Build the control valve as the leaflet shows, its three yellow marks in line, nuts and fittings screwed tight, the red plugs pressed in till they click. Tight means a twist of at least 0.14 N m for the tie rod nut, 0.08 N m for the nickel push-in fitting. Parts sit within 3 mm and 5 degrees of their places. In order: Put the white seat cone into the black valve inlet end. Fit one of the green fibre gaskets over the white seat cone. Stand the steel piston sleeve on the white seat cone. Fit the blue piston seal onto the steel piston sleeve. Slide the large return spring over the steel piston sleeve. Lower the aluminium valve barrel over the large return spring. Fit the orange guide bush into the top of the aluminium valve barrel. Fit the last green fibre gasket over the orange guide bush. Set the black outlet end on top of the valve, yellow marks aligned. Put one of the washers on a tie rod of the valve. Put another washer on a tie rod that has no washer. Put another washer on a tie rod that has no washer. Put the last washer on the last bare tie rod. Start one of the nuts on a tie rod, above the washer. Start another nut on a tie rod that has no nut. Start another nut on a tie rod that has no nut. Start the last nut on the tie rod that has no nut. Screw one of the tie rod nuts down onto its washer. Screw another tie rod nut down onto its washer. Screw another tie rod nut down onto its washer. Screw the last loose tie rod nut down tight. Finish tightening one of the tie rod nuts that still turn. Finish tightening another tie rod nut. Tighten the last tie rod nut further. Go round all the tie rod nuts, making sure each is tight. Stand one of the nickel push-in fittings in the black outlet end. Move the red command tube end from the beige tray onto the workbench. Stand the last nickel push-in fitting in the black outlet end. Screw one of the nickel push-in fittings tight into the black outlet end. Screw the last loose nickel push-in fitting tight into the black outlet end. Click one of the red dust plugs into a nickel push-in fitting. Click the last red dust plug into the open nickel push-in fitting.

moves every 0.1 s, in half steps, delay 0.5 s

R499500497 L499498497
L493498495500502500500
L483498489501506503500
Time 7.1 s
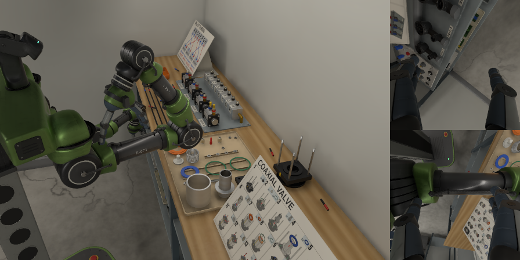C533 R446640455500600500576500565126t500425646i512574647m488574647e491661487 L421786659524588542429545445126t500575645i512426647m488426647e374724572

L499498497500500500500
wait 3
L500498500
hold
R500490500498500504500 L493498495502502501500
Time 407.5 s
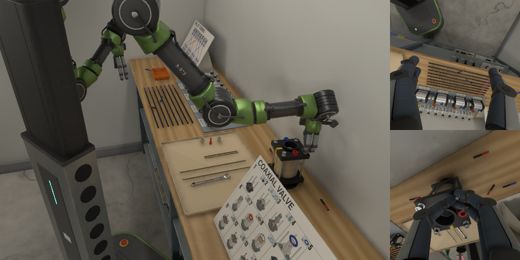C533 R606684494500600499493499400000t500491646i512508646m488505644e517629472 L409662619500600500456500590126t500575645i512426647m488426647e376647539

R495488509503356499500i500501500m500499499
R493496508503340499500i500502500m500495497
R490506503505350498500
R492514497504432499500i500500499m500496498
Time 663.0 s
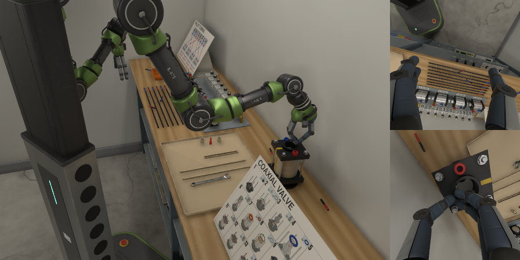C533 R599681504500600500401500513000t500491646i512508647m488508646e500638481 L409662619500600500456500590126t500575645i512426647m488426647e376647539

hold
R511496542
R523496575
R524496578
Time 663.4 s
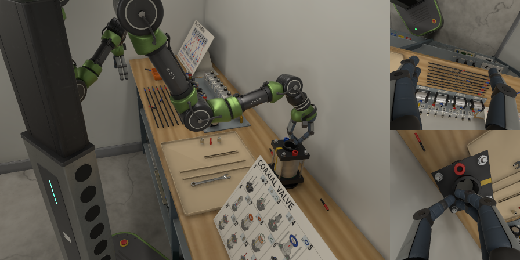C533 R599681504500600500401500512000t500491646i512508647m488508646e500638481 L409662619500600500456500590126t500575645i512426647m488426647e376647539

R517498550
R506504521500500500500
R501512504
R498518499
R499520497500508500500
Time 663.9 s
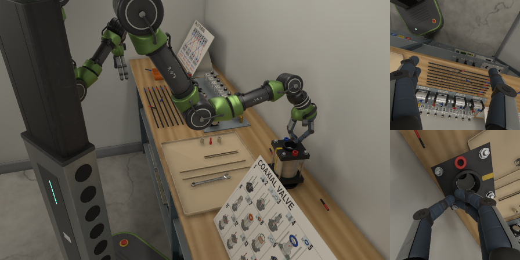C533 R601681508500600500401500512000t500491646i512508647m488508646e502637483 L409662619500600500456500590126t500575645i512426647m488426647e376647539

R501518496500548500500
R504512495499596502500
R503510492499636502500m500501502
R501504490498658499500m500502503
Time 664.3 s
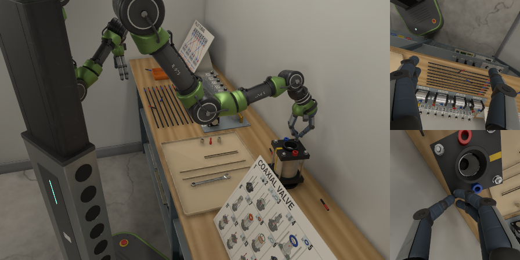C533 R603682515500600500401500512000t500491646i512508647m488508646e505635486 L410662619500600500456500590126t500575645i512426647m488426647e376647539

R496500492497666497500m500503503
R494498494496652499500m500503503
R494492498496570499500i500501501m500503502
R497488501496474499500i500501502m500504501
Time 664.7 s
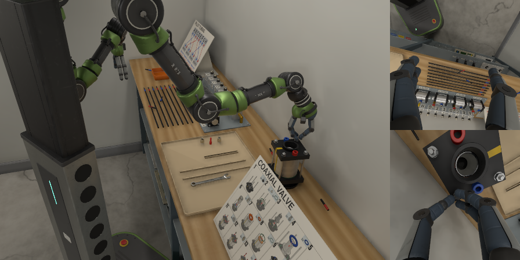C533 R603684514499600501405499530000t500491646i512508647m488507646e507634487 L409662619500600500456500590126t500575645i512426647m488426647e376647539

R502484501498396499500m500504500
R507484498500354500500m500503498
R506494500501340498500i500499498m500498498
R503508503499352496500i500498497m500497499
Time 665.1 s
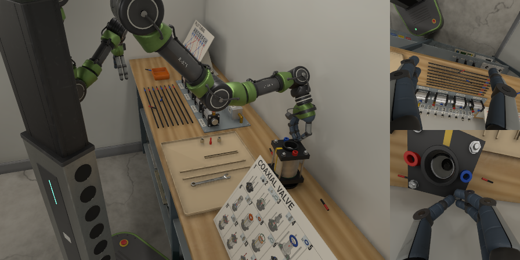C533 R603684514499600502458498591000t500491646i512508646m488508647e517625494 L409662619500600500456500590126t500575645i512426647m488426647e376647539

R497516503499432496500i500499498
R496518501499528496500i500501500
R496508494501606498500i500501501
R499502491501646498500
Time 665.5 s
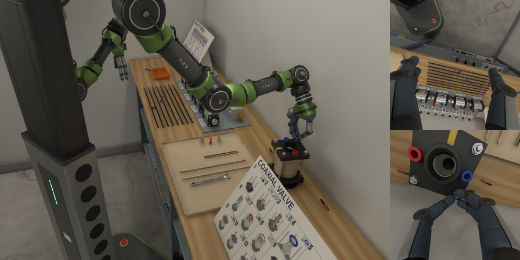C533 R603683514498600501434498576002t500491646i512509648m488511648e513629492 L410662619500600500456500590126t500575645i512426647m488426647e376647539

R496500492498662499500i500504503m500501501
R493496496496652499500i500506504m500501502
R494492500496572499500i500507504m500502502
R497486501496476499500i500509505
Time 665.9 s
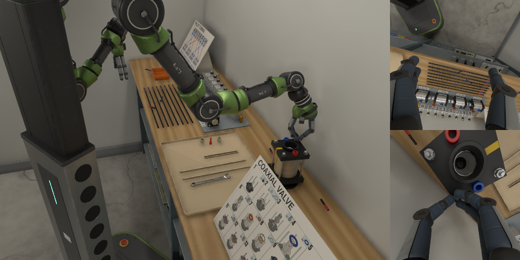C533 R603684514499600500406499535000t500491646i512507645m488508646e507633488 L409662619500600500456500590126t500575645i512426647m488426647e376647539

R502484501498396499500i500510504
R507484498500356500500i500508501m500500499
R505496498501340498500i500499498m500499499
R502508501499352496500i500494497
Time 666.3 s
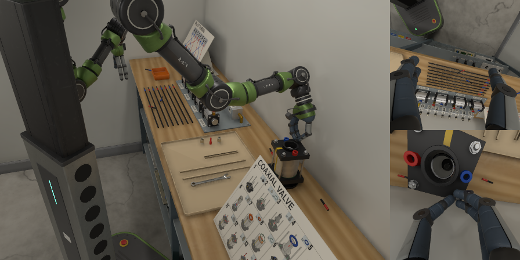C533 R603684514499600502457498590000t500491646i512506646m488507647e517625494 L409662619500600500456500590126t500575645i512426647m488426647e376647539

R497518501499432496500i500493497
R496518501499528496500
R498510495501606498500m500499499
R499502491501646498500i500498499
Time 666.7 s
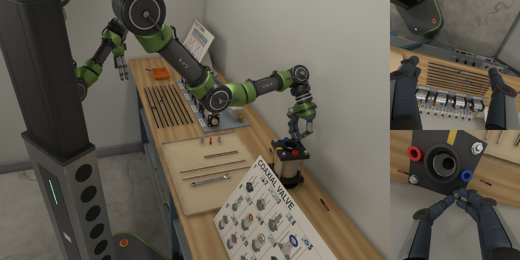C533 R603683514498600501434498575004t500491646i512515650m488509648e513629492 L410662619500600500456500590126t500575645i512426647m488426647e376647539

R497500490498662499500m500501500
R494496494496652499500i500499501
R494490498496572499500i500500502m500501501
R499484502496476499500i500501503
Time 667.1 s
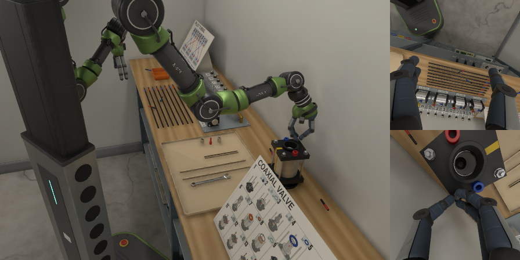C533 R603684514499600500405499531001t500491646i512510647m488508647e507633488 L409662619500600500456500590126t500575645i512426647m488426647e376647539

R504482499498398499500i500503503m500500502
R509482499501356498500i500504502m500499501
R506494500501342498500i500503499m500499500
R503510503499352496500i500503498m500499499
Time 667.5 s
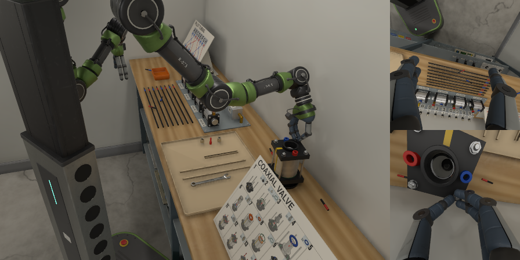C533 R602685514499600502457498590000t500491646i512507646m488508646e517625493 L409662619500600500456500590126t500575645i512426647m488426647e376647539

R497518503499432496500i500499497
R496518501499528496500i500498499m500500499
R496508494501606498500
R498500489500646500500i500497500
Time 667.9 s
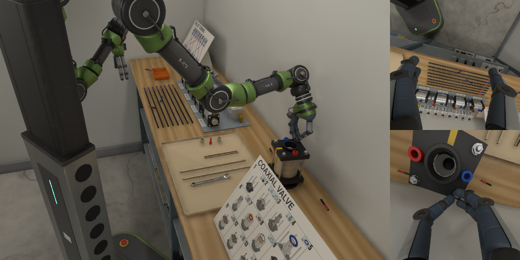C533 R603683514498600501434498575002t500491646i512510649m488509648e513629492 L409662619500600500456500590126t500575645i512426647m488426647e376647539

R497496490498662499500i500498501m500501500
R494494494496652499500
R494490498496572499500i500500501
R497484501496476499500i500503502m500498500
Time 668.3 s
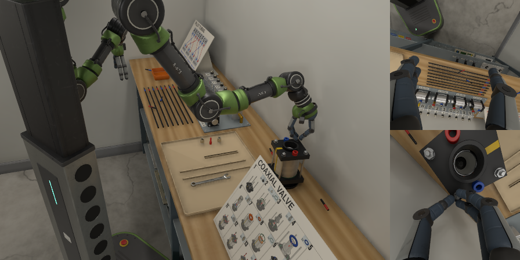C533 R603685514499600500406499535001t500491646i512510646m488508647e507633488 L409662619500600500456500590126t500575645i512426647m488426647e376647539

R504482499498396499500i500506502m500497500
R507482498500356500500i500507501m500498500
R506494500501340498500i500507499m500499500
R503508503499352496500i500502498m500501500
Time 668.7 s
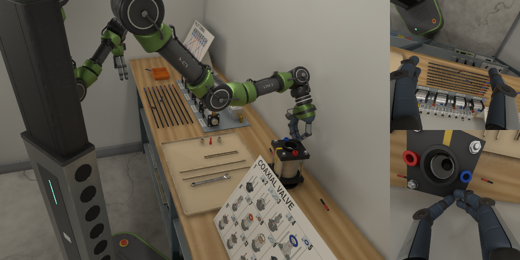C533 R603685514499600502457498590000t500491646i512506646m488509647e517625494 L409662619500600500456500590126t500575645i512426647m488426647e376647539

R497518503499432496500i500498499
R494518500499528496500i500496500
R496510494501606498500i500496500
R499500491501646498500i500496500
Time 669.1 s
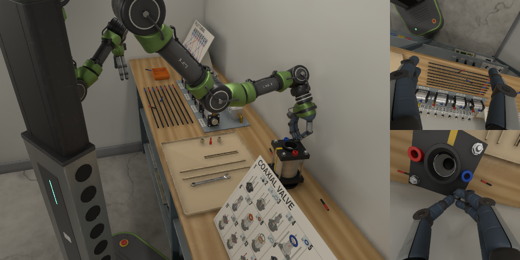C533 R603683514498600501434498575001t500491646i512510648m488507647e513629492 L409662619500600500456500590126t500575645i512426647m488426647e376647539

R497496490498662499500i500496500
R494492494496652499500i500496500
R494488498496570499500
R497484501496474499500t500501499i500500501m500497499
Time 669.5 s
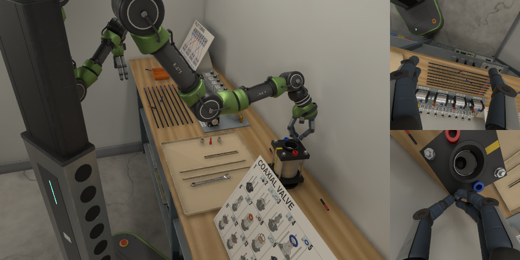C533 R603685514499600500406499535001t500491646i512511647m488508646e507633488 L409662619500600500456500590126t500575645i512426647m488426647e376647539

R503482499498396499500i500503501m500496499
R508482496500356500500i500505500m500498499
R507494498501340498500t500500501i500505499m500501500
R503510503499352497500t500499501i500502499
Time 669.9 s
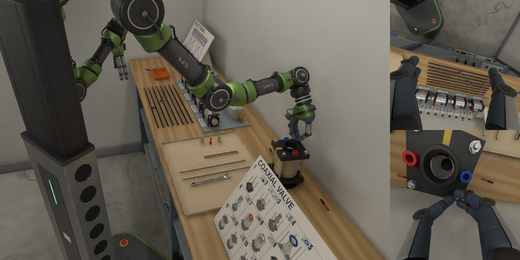C533 R603685514499600502458498591000t500491646i512506646m488509647e517625494 L409662619500600500456500590126t500575645i512426647m488426647e376647539

R499518504499432496500i500499500
R495518502499528496500i500498500
R496508494501606498500
R497502490501646498500i500498500
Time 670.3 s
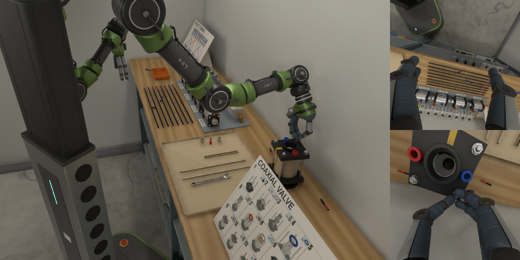C533 R603683514498600501434498575000t500492645i512508647m488506646e513629492 L409662619500600500456500590126t500575645i512426647m488426647e376647539

R496500492499664497500i500500501m500501501
R492498497496652499500i500502503m500501502
R496490499496572499500i500505504m500500502
R503482499498476499500i500509505m500498501
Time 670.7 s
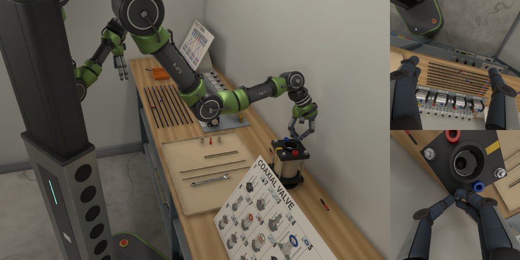C533 R604684514499600499405499531001t500491646i512510647m488508646e508633488 L409662619500600500456500590126t500575645i512426647m488426647e376647539

R504484501500396500500i500512504
R502488505501364498500
R497496503499390497500i500497497m500500499
R496496501
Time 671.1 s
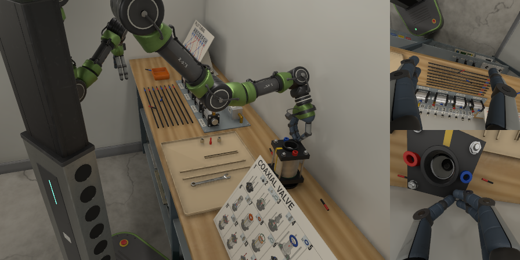C533 R602685514499600501457498590000t500491646i512504645m488509647e517625494 L409662619500600500456500590126t500575645i512426647m488426647e376647539

R496498499499470497500m500501499
hold
hold
R498498499
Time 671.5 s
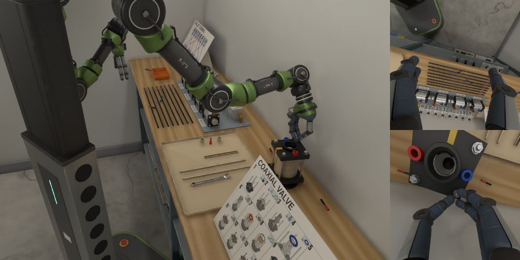C533 R603683514498600501435498576003t500491646i512514650m488507648e513628492 L410662619500600500456500590126t500575645i512426647m488426647e376647539

hold
hold
hold
R496498499
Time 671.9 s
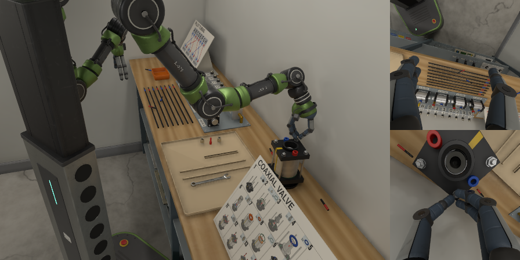C533 R603683514499600500416500554000t500491646i512508647m488508647e509632490 L409662619500600500456500590126t500575645i512426647m488426647e376647539

R496498499
hold
R496498499
hold
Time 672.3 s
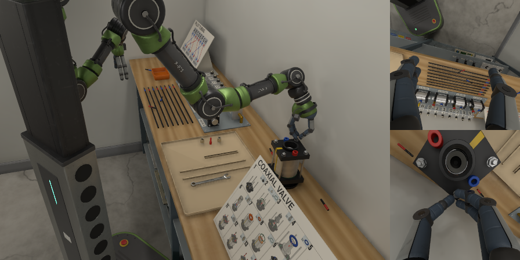C533 R603683514499600500415500553000t500491646i512508647m488508647e509632490 L409662619500600500456500590126t500575645i512426647m488426647e376647539

hold
R498506499500452500500
R503512499501418498500
R501516498501460498500
R499512496501538498500
R498506493501610498500
R499502489501646498500m500499500
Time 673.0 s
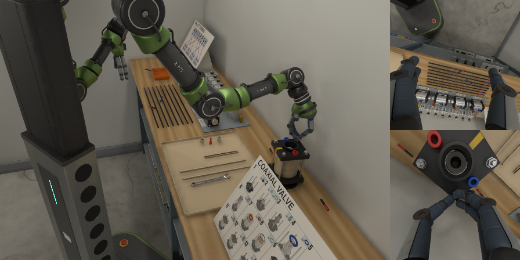C533 R603683514499600500415500553000t500491646i512508647m488508647e509632489 L409662619500600500456500590126t500575645i512426647m488426647e376647539

R497498490499662497500
R492494493496652499500t500502499i500501501
R492488497496570499500m500497499
R496484499496474499500t500503498
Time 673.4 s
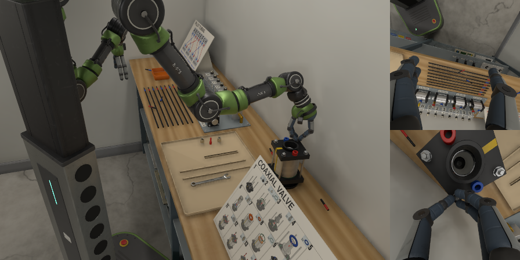C533 R603685514499600500406499535000t500491646i512508646m488508647e507634488 L409662619500600500456500590126t500575645i512426647m488426647e376647539

R503482499498396499500t500502499m500496498
R506484496498356499500t500500501
R505494498498340499500t500499501i500499499m500499499
R503508503499352497500m500502501
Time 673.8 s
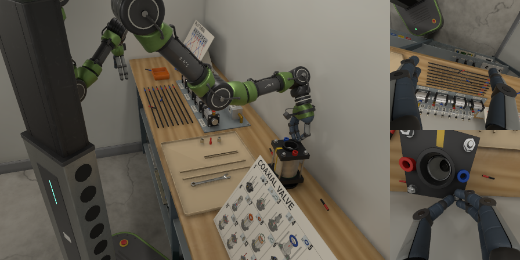C533 R602685514500600502466499594001t500490646i512508647m488509647e516626493 L409662619500600500456500590126t500575645i512426647m488426647e376647539

R501516504499432496500t500499500
R497518501499528496500
R498512495501606498500m500503502
R499508491501646498500m500505503
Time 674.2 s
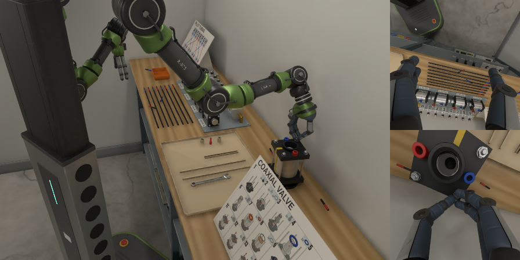C533 R603683514499600501427498568000t500492645i512509647m488505645e512629491 L409662619500600500456500590126t500575645i512426647m488426647e376647539

R499504491498664499500m500508505
R496502494496652499500m500509505
R495496496496572499500m500509505
R498490499496476499500
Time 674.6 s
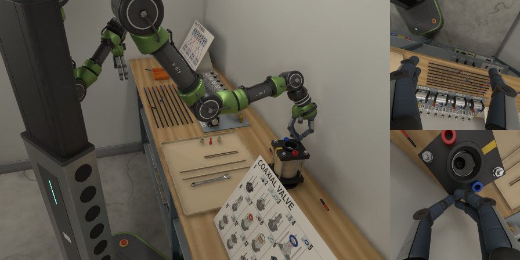C533 R603684514499600500406499535000t500491645i512508646m488506645e507633488 L409662619500600500456500590126t500575645i512426647m488426647e376647539

R503480499498396499500m500500499
R506482496500356500500i500500501m500496498
R505494498501340498500m500495497
R503508503499352496500i500499500
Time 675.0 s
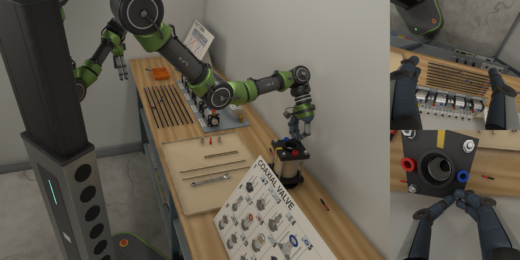C533 R602685514500600501465499594001t500491645i512508646m488510648e516626493 L409662619500600500456500590126t500575645i512426647m488426647e376647539

R499518504499432496500
R497518501499528496500m500499500
R498512495501606498500m500499501
R499508491500646500500m500500502
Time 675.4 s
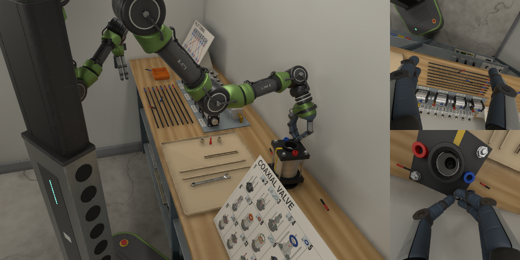C533 R603683514498600501427498568002t500491645i512509647m488511648e513629492 L409662619500600500456500590126t500575645i512426647m488426647e376647539

R499504491498664499500m500502503
R494502492496652499500m500503504
R495496496496572499500m500505504
R496484499496476499500m500504502
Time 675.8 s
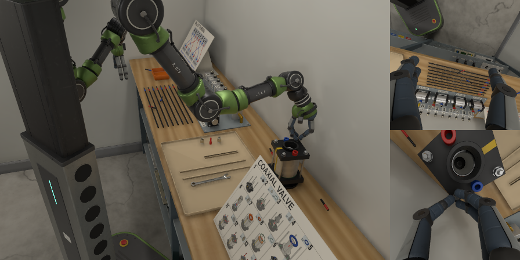C533 R603684514499600501409499541000t500491645i512508647m488507645e507633488 L409662619500600500456500590126t500575645i512426647m488426647e376647539

R501480498498396499500i500501500m500502499
R506482496498356499500m500501498
R505494498499340497500m500499498
R503510503499352497500m500498499
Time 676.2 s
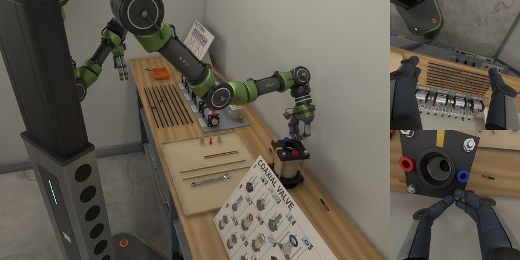C533 R602685514500600502465498594000t500491645i512508647m488508648e516626493 L409662620500600500456500590126t500575645i512426647m488426647e376647539

R499518504499432496500
R496518501499528496500i500499500
R496512494501606498500
R499508491500648500500m500500502
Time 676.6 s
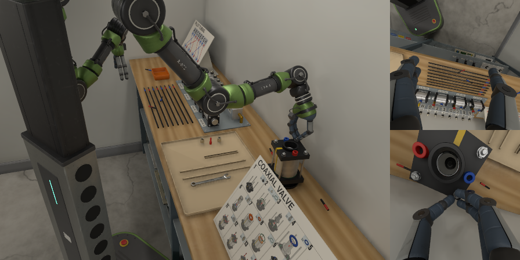C533 R603683514499600501427498568001t500491645i512508647m488510647e512629491 L409662619500600500456500590126t500575645i512426647m488426647e376647539

R497504490498664499500m500503504
R494500492496654499500
R493494496496572499500m500504503
R496484499496476499500i500501500m500502500
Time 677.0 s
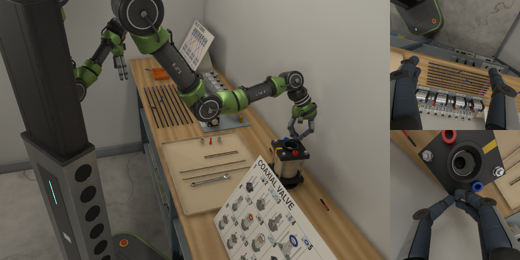C533 R603684514500600501409500541000t500491645i512508647m488507645e507633488 L409662619500600500456500590126t500575645i512426647m488426647e376647539

R501482498498396499500i500502500m500501498
R505482498498356499500m500500497
R504494499498340499500i500501500m500499498
R503510503499352497500i500499500
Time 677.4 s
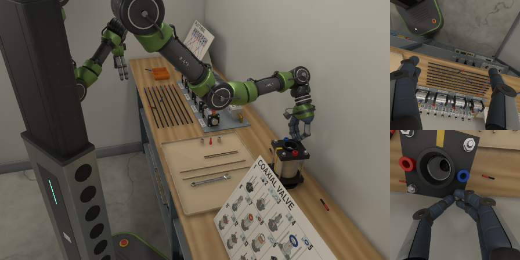C533 R602685514500600502465499594000t500491645i512507646m488509648e516626493 L409662620500600500456500590126t500575645i512426647m488426647e376647539

R499518504499432496500i500499500m500499500
R496518501499528496500m500499501
R496510494501606498500
R499502489500646500500m500499502
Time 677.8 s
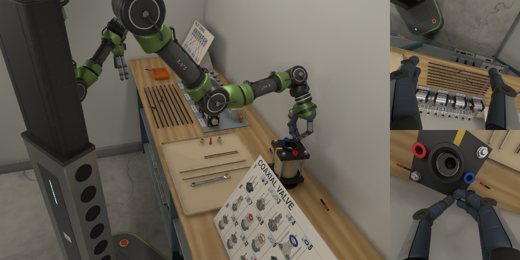C533 R603683514499600501427498568001t500491645i512509646m488509646e512629491 L409662619500600500456500590126t500575645i512426647m488426647e376647539

R497498490498662499500i500501501m500500502
R494494494496652499500
R494478498496572499500i500503502m500497499
R496464499496476499500i500504502m500496497
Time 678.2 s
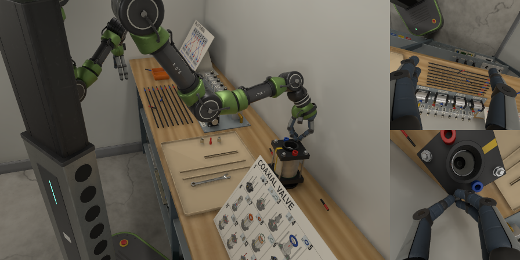C533 R603685514500600500409499541000t500491645i512508646m488508646e507633488 L409662619500600500456500590126t500575645i512426647m488426647e376647539

R501464498498396499500m500495496
R501472490500356500500i500501500m500499499
R493484459501346498500i500498499m500502501
R484492431499348497500
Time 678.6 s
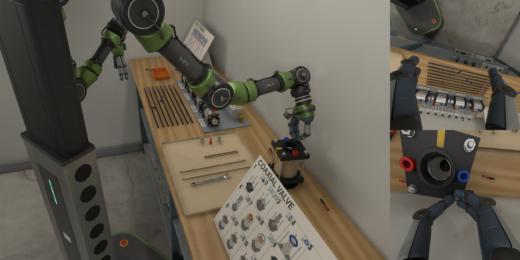C533 R602685514500600502457498590001t500491645i512507646m488510648e516626493 L409662619500600500456500590126t500575645i512426647m488426647e376647539

R480500430499384496500
R481504451499428496500
R485504476
R490502492
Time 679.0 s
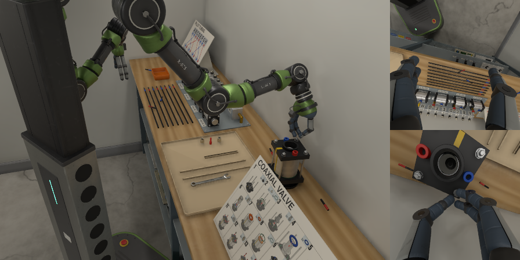C533 R603681514499600501434498575000t500491645i512510648m488505645e512629491 L410662619500600500456500590126t500575645i512426647m488426647e376647539

hold
hold
hold
hold
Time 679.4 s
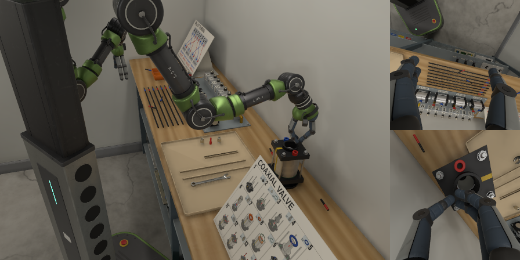C533 R600681504499600500401499515000t500491645i512508647m488507647e502637482 L409662619500600500456500590126t500575645i512426647m488426647e376647539

hold
hold
hold
hold
